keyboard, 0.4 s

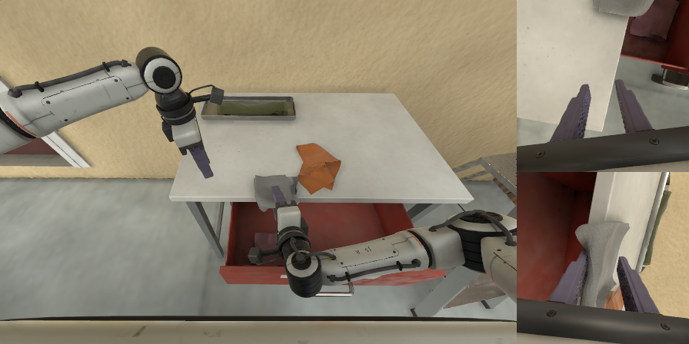R 52 515 306, -12 45 88, -6 -89 45, 45. L -142 417 344, 11 99 0, 34 -4 -94, 39. Base. Head 0 52. Camera 1328, 0 79 62, 100 0 0

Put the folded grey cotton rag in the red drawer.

R> r8 s2 x5
